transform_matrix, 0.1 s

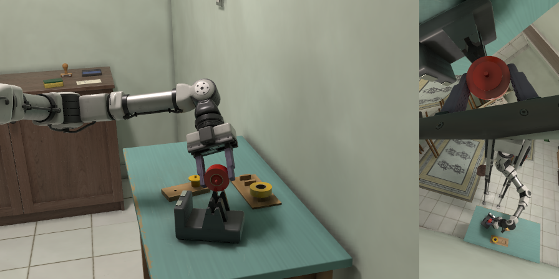R 731 7 128, -10 -73 -68, 86 -41 31, 57. Camera 433 -993 608, 25 90 -35, 96 -28 -3
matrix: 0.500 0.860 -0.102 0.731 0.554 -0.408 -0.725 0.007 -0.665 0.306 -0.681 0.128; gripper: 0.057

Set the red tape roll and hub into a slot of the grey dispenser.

matrix: 0.500 0.860 -0.101 0.730 0.555 -0.408 -0.725 0.008 -0.664 0.307 -0.682 0.120; gripper: 0.047
